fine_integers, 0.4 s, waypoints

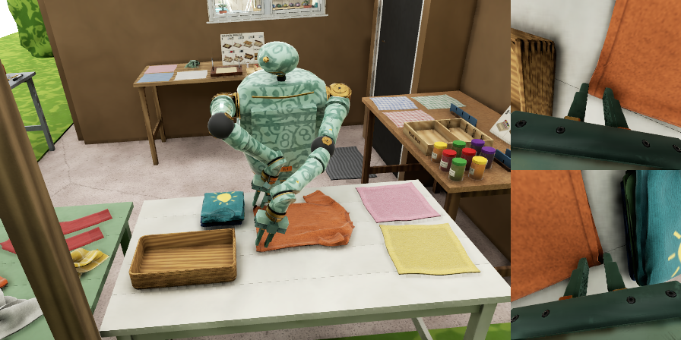R 305 -135 829, 0 -37 -93, -1 -93 37, 24. L 561 -141 833, 0 -38 -93, 0 93 -38, 24. Base. Camera 1664 -195 1736, -88 4 -48, 7 100 -5
30510,-13468,82931,27649,-116,-17,2435,56146,-14058,83275,-6,-30816,6047,2358,0,0,0

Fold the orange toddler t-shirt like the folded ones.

30546,-14325,84555,27514,-109,10,2436,56158,-14956,84836,-37,-30869,6235,2358,4,9,5
